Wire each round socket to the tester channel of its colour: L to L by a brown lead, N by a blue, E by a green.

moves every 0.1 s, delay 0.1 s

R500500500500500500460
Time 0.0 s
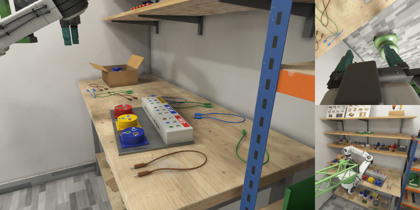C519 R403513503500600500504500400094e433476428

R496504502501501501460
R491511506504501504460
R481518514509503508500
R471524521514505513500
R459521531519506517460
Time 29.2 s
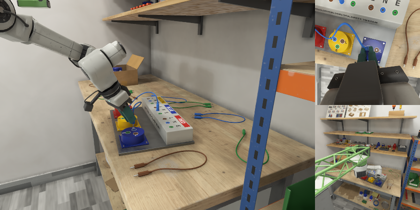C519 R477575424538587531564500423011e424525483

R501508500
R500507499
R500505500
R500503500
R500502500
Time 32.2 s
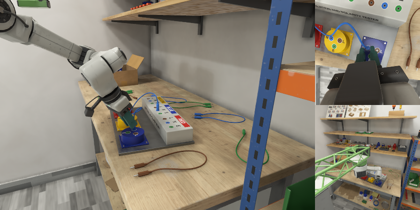C519 R477578424538587531564500423019e423526482

R495453495e529449504
R498447495500500501511e531437505
R505451490496501505500e527433501
R513461482492503510500e522439497
R523476473488506517500e520467489
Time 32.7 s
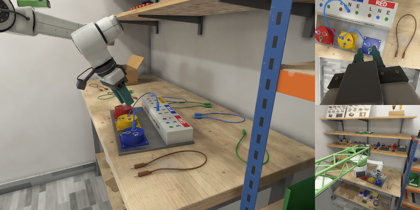C519 R475555420536589529563500422030e436500484

R529490465484508522500e520496484
R530502462482508525500e523517477
R528508462482509527500e527525469
R527513465482510529500e528527464
R525516469483510529500
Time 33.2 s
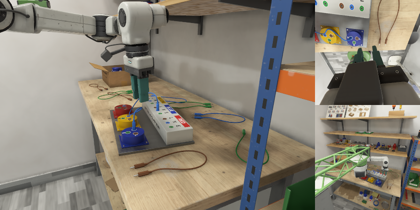C519 R489550402499600500552501414030e449497473

R523520476486508527500
R520524481488508525500e526515454
R515533488492506519500e520510460
R511541493495504512500e513515466
R505547498498502506500
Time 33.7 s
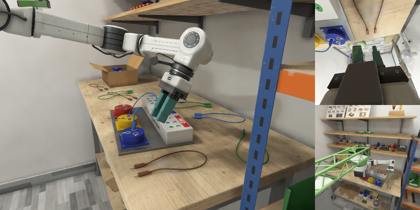C519 R501561390452585480538500407030e462507450

R502547500
R500536501
R500523501
R500511501
R500504500500500500500
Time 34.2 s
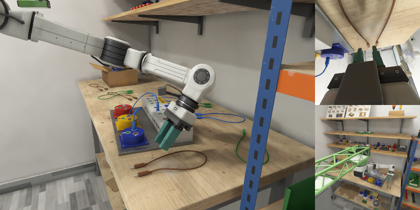C519 R502582389446582479536500407030e463517441

hold
hold
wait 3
R500499501
hold
hold
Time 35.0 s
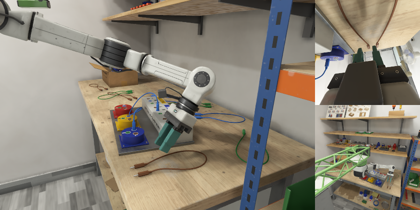C519 R502583389446582479536500407030e463518441

hold
R490503496
R480507492
R472512490e489511515
R470516489e488512514
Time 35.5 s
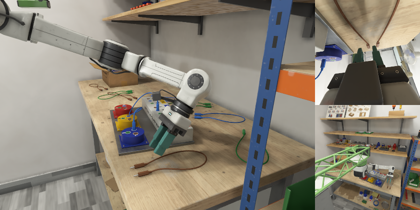C519 R497585387447582480536500407030e461520443

R475518491
R483516494
R491512497
R496508498500500500470
R498505499
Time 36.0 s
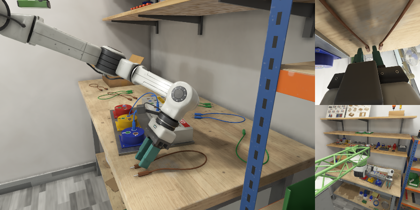C519 R487593384446582480536500407030e457525447

hold
hold
hold
hold
hold
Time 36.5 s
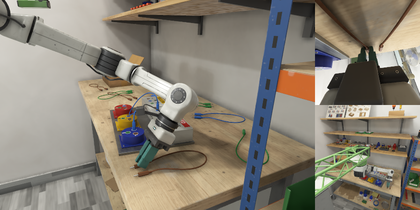C519 R487593384446582479536500407011e456526447

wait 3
R500494501
R500487504501501499500
R501474512501503496500
R501464521502505492500e497475526
R503457533504507488500e494467534
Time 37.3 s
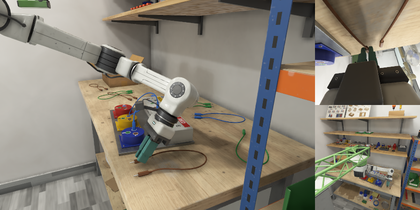C519 R487588386448583481534500406011e456523450

R504455541505509486500e490462538
R505454546504511484500e485461540
R506456548504512482500e480461540
R508463552503513479500e472464541
R510470555503515477500
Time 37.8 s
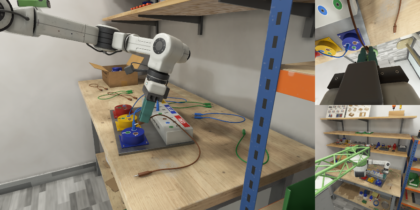C519 R489565408472596495517500402011e449504471

R512477559501516474500
R513483560500517471500
R513487560498518469500e427504540
R512489556495519469500e419516533
R509492552493519470500e416531522
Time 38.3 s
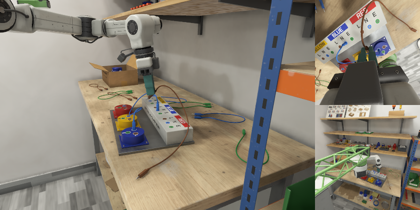C519 R495553439521598497487500401011e420496494

R507495549491519471500
R503499543490518473500
R501502539489516474500
R499511532490514478500
R498523526491511482500
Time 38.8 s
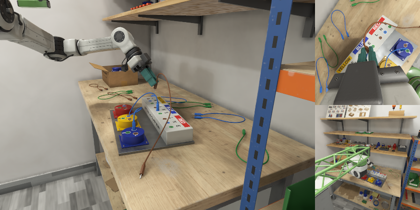C519 R498551463560573468454499411011e382520496

R499533515494508489500
R499537507498504495500e498528482
R499531502500502498500e499515489
R499520500
R500510499
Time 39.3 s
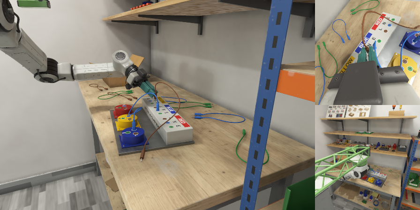C519 R498567471568557454444500417011e377540484

hold
R500500500
hold
hold
R500502500
R499506500
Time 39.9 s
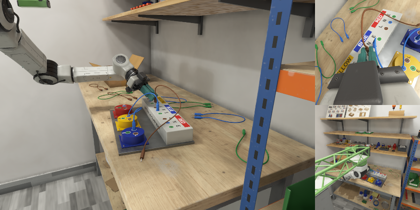C519 R498569471568557454444500417011e377541483

R499508499
R499508500
R500506500
R500504500
R500503499
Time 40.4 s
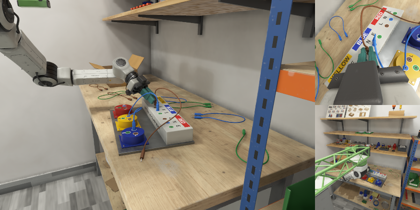C519 R497573472568557454444500417011e377543482

hold
hold
R500507500
R500511500500500501500
R500511500
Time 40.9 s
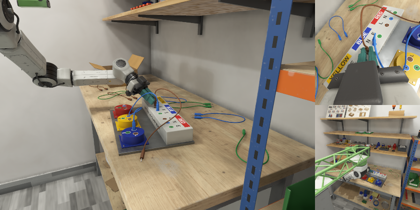C519 R497574472568557454444500417011e377544481

R500511500
hold
hold
hold
hold
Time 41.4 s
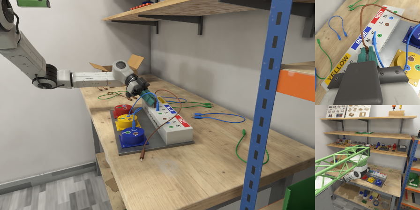C519 R497575472569556453444500417011e377545480

R501509499
hold
R500509499
hold
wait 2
R500503500
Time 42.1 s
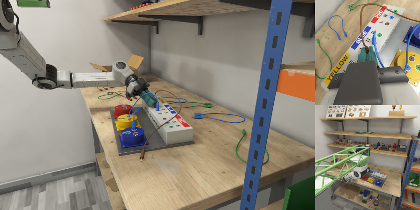C519 R497576472569556453444500417011e377546480

R500499500
R500498500
hold
R500498500
hold
R500498500500500500510
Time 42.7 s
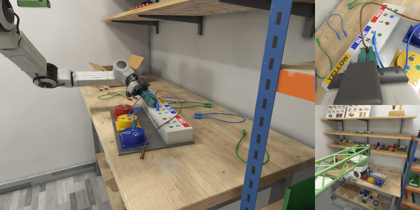C519 R497576472567558454444500417011e377545481

R500498500500500500508
hold
hold
hold
hold
hold
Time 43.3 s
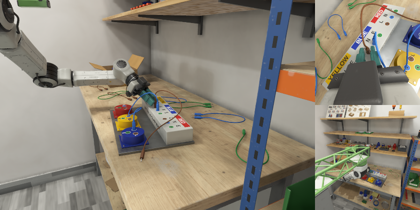C519 R497575472567558454444500417019e377544481

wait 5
R496496502
R491491505500500500503e491495504
R488479508e488490508
R487468508500500500508e488485510
R490457505500499500500e490479514
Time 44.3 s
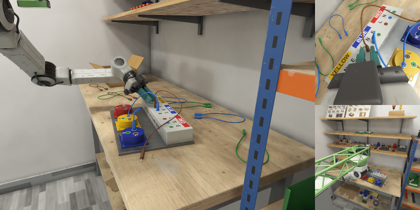C519 R494571473568558454444500417019e374542483

R495452500501497501511e493473517
R500457489503492505500
R504467477504487509500
R505482469505483511500e511463520
R504493466505481512500e520469516
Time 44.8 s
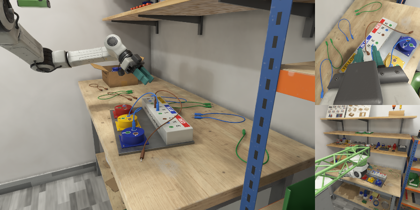C519 R492549470568564464453500411030e371526492

R502498464504480513500
R500499462503479514500
R499499459502477515500
R497499453501475517500
R495499446500473519500e585480487
